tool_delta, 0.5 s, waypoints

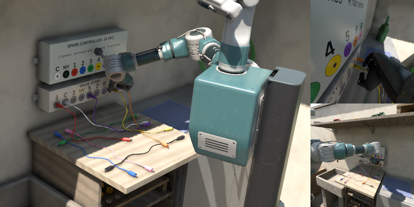R -95 742 1916, -30 87 40, 66 -12 74, 9, tips 15 31 105, 18 64 107, 7 45 66, -10 42 57, -22 42 52. Base. Camera 864, 3 38 92, 100 -9 0

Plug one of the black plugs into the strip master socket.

R493420431546507431502t501499500m500499508r500497507l501497506
